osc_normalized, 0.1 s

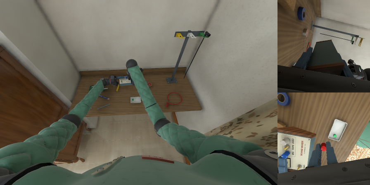R 807 9 186, 0 0 -100, -86 -51 0, 14. L 912 100 132, 12 -99 0, 0 0 100, 58. Camera 163 -2 898, 60 -4 -80, -6 -100 0

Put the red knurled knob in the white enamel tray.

[-0.060, -0.027, -0.106, -0.001, -0.005, 0.118, 1.00, 0.002, -0.001, -0.001, 0.000, 0.000, 0.000, 0.12]
